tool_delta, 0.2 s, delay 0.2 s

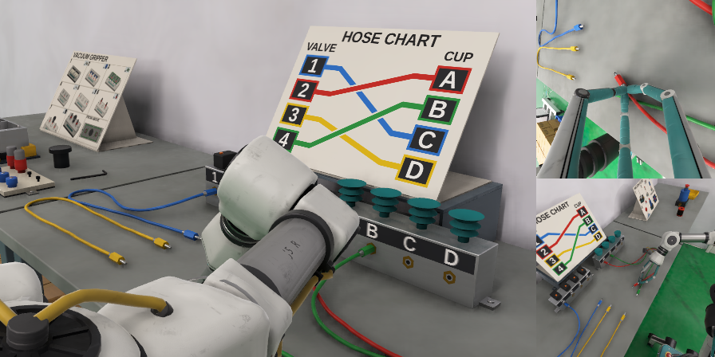R -75 387 717, -25 75 61, 29 66 -69, 0, tips 0 -2 199, 4 5 200, -6 2 200. Base. Camera 1230, 0 29 96, 100 -1 0

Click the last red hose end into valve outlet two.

R500476472500500500581t500540477i451469464m550473465 B500500500
